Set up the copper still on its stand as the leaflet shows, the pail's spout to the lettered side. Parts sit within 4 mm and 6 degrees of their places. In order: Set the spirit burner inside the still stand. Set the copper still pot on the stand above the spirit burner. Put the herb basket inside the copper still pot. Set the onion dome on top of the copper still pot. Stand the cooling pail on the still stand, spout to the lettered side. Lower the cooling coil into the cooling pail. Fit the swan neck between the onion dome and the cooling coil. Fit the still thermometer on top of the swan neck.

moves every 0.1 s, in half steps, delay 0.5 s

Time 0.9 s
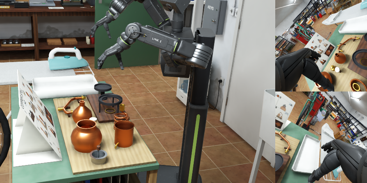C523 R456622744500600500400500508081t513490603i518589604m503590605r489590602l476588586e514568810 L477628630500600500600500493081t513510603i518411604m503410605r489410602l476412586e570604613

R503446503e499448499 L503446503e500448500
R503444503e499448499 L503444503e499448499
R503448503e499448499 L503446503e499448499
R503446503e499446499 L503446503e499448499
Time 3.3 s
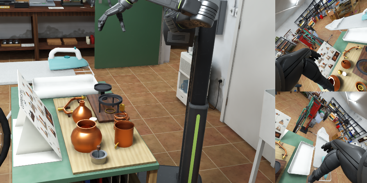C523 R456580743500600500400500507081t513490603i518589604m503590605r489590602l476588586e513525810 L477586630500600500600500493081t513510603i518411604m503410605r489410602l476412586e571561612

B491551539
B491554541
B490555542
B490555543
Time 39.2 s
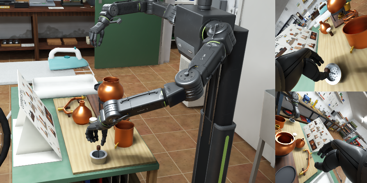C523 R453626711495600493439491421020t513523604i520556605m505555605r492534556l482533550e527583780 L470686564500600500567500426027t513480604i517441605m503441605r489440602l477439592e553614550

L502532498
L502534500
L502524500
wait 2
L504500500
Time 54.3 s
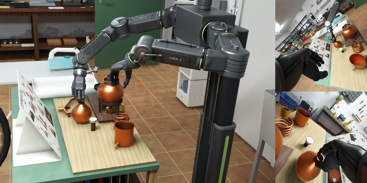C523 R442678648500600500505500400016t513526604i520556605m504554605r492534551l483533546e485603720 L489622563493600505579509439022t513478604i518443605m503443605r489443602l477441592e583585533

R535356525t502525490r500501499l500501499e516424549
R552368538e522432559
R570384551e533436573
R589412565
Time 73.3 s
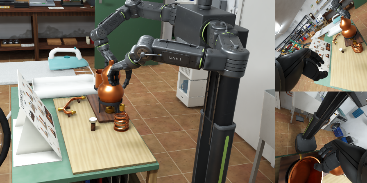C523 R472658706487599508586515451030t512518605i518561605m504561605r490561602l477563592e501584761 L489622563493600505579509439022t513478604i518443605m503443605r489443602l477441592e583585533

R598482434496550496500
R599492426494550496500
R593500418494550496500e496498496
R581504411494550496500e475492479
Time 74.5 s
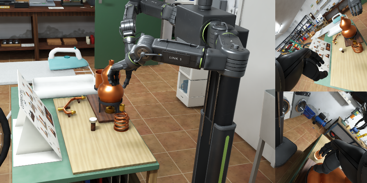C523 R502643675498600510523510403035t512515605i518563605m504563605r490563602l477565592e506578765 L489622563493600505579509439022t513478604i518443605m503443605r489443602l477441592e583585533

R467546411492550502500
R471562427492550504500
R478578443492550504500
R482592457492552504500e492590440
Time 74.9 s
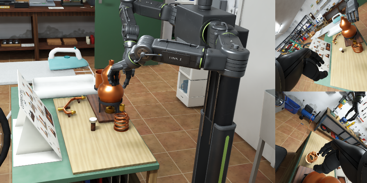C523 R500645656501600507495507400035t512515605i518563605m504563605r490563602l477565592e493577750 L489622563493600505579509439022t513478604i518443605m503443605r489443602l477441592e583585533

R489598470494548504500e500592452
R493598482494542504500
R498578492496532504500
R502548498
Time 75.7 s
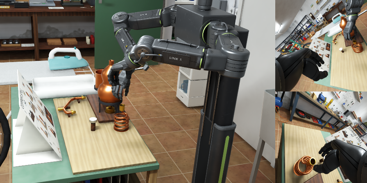C523 R491668636501600501444501417035t512515605i518563605m504563605r490563602l477565592e485599726 L490622562493600505579509439022t513478604i518443605m503443605r489443602l477441592e583585533

hold
hold
hold
hold
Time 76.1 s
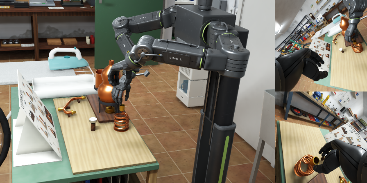C523 R492672636500600500440500420035t512515605i518563605m504563605r490563602l477565592e486605724 L490622563493600505579509439022t513478604i518443605m503443605r489443602l477441592e583585533

R502500504
hold
R500500504
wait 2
R502510502
R502524502
R502534502
R500536502
R500526502
hold
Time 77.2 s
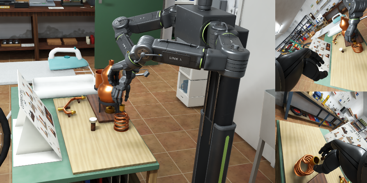C523 R491672636500600500440500420035t512515605i518563605m504563605r490563602l477565592e487605725 L490622563493600505579509439022t513478604i518443605m503443605r489443602l477441592e583585533

hold
hold
hold
hold
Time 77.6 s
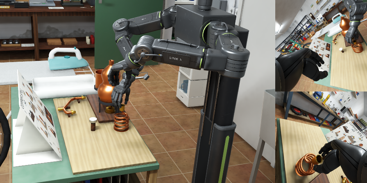C523 R491677636500600500440500420035t512515605i518563605m504563605r490563602l477565592e487608724 L490622563493600505579509439022t513478604i518443605m503443605r489443602l477441592e583585533

hold
Rt501508500i500495500m500494500r500495500l500495500
Rt501514500i500489500m500489500r500489500l500490500
Ri500489500m500488500r500488500l500489500
Rt500506500i500495500m500495500r500495500l500495500
Rt500507498i499497499m500499499r500496500l501495500
Rt501518493i499492497m500497498
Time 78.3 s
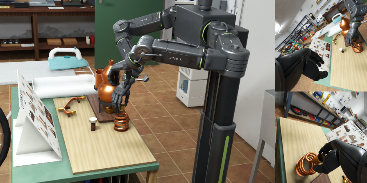C523 R491679636500600500440500420035t512515605i518563605m504563605r490563602l477565592e488609724 L490622563493600505579509439022t513478604i518443605m503443605r489443602l477441592e583585533

Rt503528488i499486495m500493497
Rt504529486i499483494m500491496
R500486502t504528487i499482494r500499500
R500466502t503527488m501490496e492476500
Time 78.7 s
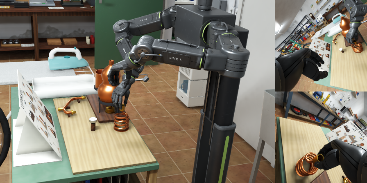C523 R491679636500600500440500420019t513524606i518556606m503554606r490553602l476555592e488609724 L490622562493600505579509439022t513478604i518443605m503443605r489443602l477441592e583585533

R498434502500498500500t503526488i499481493e486454507
R496404504500496500500e482432513
R488382508500494500500
R480370513500492500500
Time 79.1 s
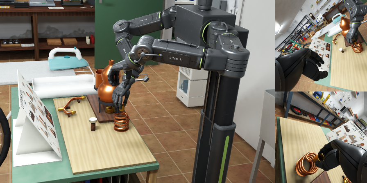C523 R491679636500600500440500420016t513528604i518557606m503555605r490550602l477552592e488609724 L490622563493600505579509439022t513478604i518443605m503443605r489443602l477441592e583585533

R467368517500490500500
R451374522500488500500e502406542
R431386529500488500500e510412546 Le496500500
R413400535500488498500
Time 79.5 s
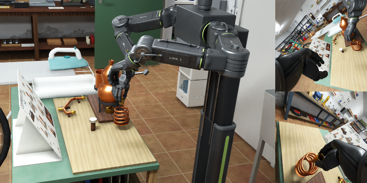C523 R490668636500600500440500420016t513528604i517557605m503555605r490550602l477552592e486603725 L489622562493600505579509439022t513478604i518443605m503443605r489443602l477441592e583585533

R397420540500490498500
R386442544500490500500
R380460551500490500500
R376474557500492502500
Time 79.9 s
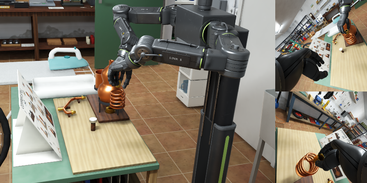C523 R484647638499600500445500416016t513528604i517557605m503555605r490550602l477552592e485589730 L490622563493600505579509439022t513478604i518443605m503443605r489443602l477441592e583585533

R383480571498492502500
R395484584498490502500
R418484603500488502500e524506547
R447484620500488502500e532506559
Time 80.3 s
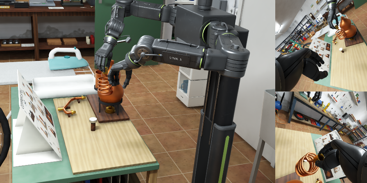C523 R467635645501600500450501413016t513528604i517557605m503555605r490550602l477552592e487579738 L490622563493600505579509439022t513478604i518443605m503443605r489443602l477441592e583585533

R479486631500488502500e547506576
R511486634500490502500e557508584
R537488631500490500500e572508591
R555488628502490500500
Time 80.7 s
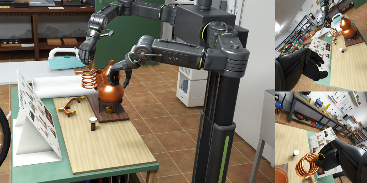C523 R448632656501600500455500411016t513528604i517557605m503555605r490550602l477552592e490579743 L489622563493600505579509439022t513478604i518443605m503443605r489443602l477441592e583585533

R565492626502490500500
R569494623502492498500t502526488
R567498618500492498500
R564502608500492498500
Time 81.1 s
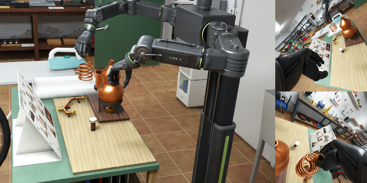C523 R444630677499600499461499408016t513528604i517557605m503555605r490550602l477552592e497580755 L489622563493600505579509439022t513478604i518443605m503443605r489443602l477441592e583585533

R553510588502492498500
R538518561502494498500
R523520535
hold
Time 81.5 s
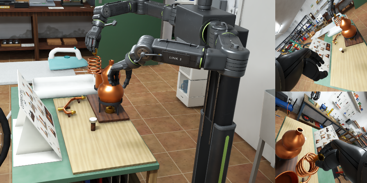C523 R454629698499600500466499406016t513528604i517557605m503555605r490550602l477552592e512582771 L490622563493600505579509439022t513478604i518443605m503443605r489443602l477441592e583584533

hold
hold
hold
hold
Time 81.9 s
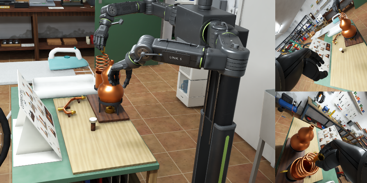C523 R462631712499600499469499405016t513528604i517557605m503555605r490550602l477552592e525583779 L490622563493600505579509439022t513478604i518443605m503443605r489443602l477441592e583584533

hold
hold
hold
hold
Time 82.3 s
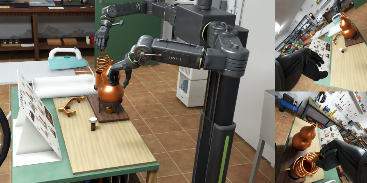C523 R462632713500600500470500405016t513528604i517557605m503555605r490550602l477552592e527584780 L489622563493600505579509439022t513478604i518443605m503443605r489443602l477441592e583584533

hold
R504498498t501525489i500481493
hold
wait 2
R502506498496498500500
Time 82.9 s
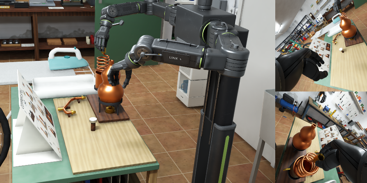C523 R462632713500600500470500405016t513528604i517557605m503555605r490550602l477552592e527584780 L489622563493600505579509439022t513478604i518443605m503443605r489443602l477441592e583584533

R502514498494500500500
R502518498494500500500t504526489
R502522498
R504530500
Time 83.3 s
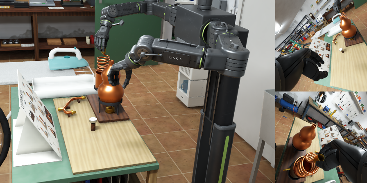C523 R462632713500600500470500405016t511528604i518556605m503555605r490550602l477552592e527584780 L489622563493600505579509439022t513478604i518443605m503443605r489443602l477441592e583584533

R504540500
R504550500
R502556500
R502558500
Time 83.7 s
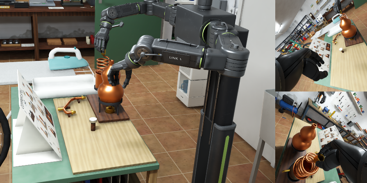C523 R462635712500600497470497405016t511527604i518556605m503555605r490550602l477552592e527584780 L489622563493600505579509439022t513478604i518443605m503443605r489443602l477441592e583584533

R502560500
R504556500
R504550500
R502540502
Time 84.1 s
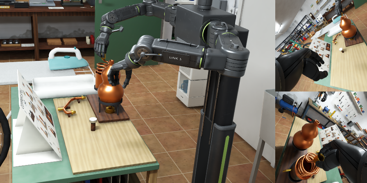C523 R462642712500600497470497405016t511527604i518556605m503555605r490550602l477552592e526585779 L489622563493600505579509439022t513478604i518443605m503443605r489443602l477441592e583584533

R502530502t505526489
R502516500
hold
hold
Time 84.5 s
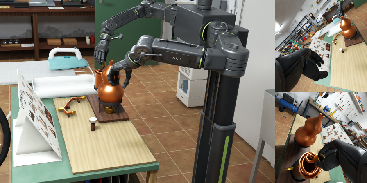C523 R462652712500600497470497405016t511527604i518556605m503555605r490550602l477552592e524586778 L489622563493600505579509439022t513478604i518443605m503443605r489443602l477441592e583584533

hold
hold
hold
hold
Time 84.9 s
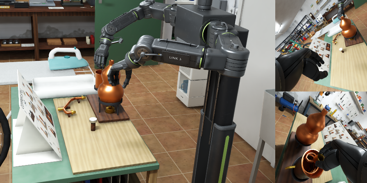C523 R462657712500600497470497405016t512527604i518556605m503555605r490550602l477552592e523587778 L489622563493600505579509439022t513478604i518443605m503443605r489443602l477441592e583584533

Rt502514496i500491498m500495498
Rt500501500i500499500m500499500
Rt500499500i500501500m500501500r500501500l500501500
Rt500499500i500502500m500502500r500502500l500502500
Rt500499500i500502500m500502500r500503500l500503500
Rt500498500i500502500m500503500r500504500l500504500
Rt500492500i500505500m500505500r500510500l500509500
Rt501493500i500503500l500508500
Ri500501500m500501500
Rt500499500i500498500
R502488500
R502468500
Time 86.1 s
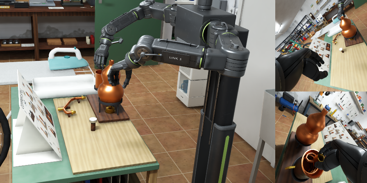C523 R462657712500600497470497405022t512524605i518560606m503558606r490553602l477555592e523587777 L489622563493600505579509439022t513478604i518443605m503443605r489443602l477441592e583584533

R498454498500506500500t500502500i500498500m500498500r500498500l500498500
R490448492500518498500i500498500
R475460485500532498500
R459476476502540496500
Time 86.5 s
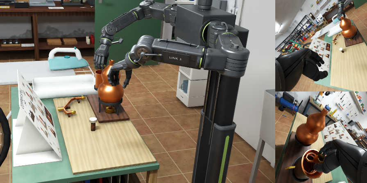C523 R462657712500600497470497405031t513518605i518562606m503561606r490561602l477562592e523587777 L489622563493600505579509439022t513478604i518443605m503443605r489443602l477441592e583584533

R447496468502544496500e455496476
R436510462500546496500e443494468
R430522459500548498500e436500456
R426530455500548498500e430506449
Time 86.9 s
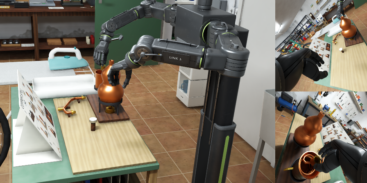C523 R462651712500600497467497406028t512519605i518560606m503559606r490560602l477561592e524586778 L489622563493600505579509439022t513478604i518443605m503443605r489443602l477441592e583584533

R424536453500548498500e426506441
R422542453500548498500e425512433
R422548455500546498500
R424552455500546498500
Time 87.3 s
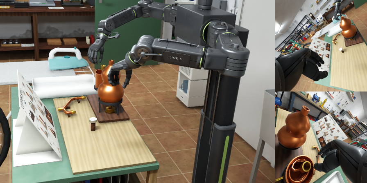C523 R454649707503600497445499416026t513520605i518559606m503559606r490559602l477561592e518586775 L489622563493600505579509439022t513478604i518443605m503443605r489443602l477441592e583584533

R430556459500548498500
R436560462498548498500
R443566466498548498500
R449570470498548498500
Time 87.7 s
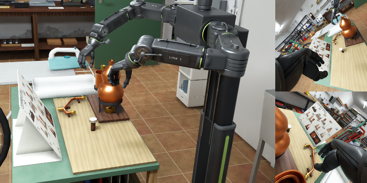C523 R441655700504600497425501434026t513520605i518559606m503558606r490559602l477561592e507586766 L489622563493600505579509439022t513478604i518443605m503443605r489443602l477441592e583585533

R457576474498548498500
R463580477498548498500e471550421
R469586481498548498500
R475590485500548498500
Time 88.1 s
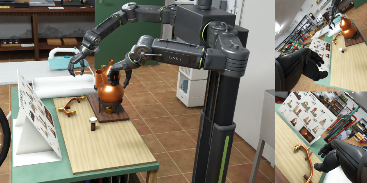C523 R429664692506600495410503457026t513520605i518559606m503558606r490559602l477561592e497591754 L489622563493600505579509439022t513478604i518443605m503443605r489443602l477441592e583584533

R484592491500546500500
R492588496498542500500
R498570498498532500500
R502544500500520500500
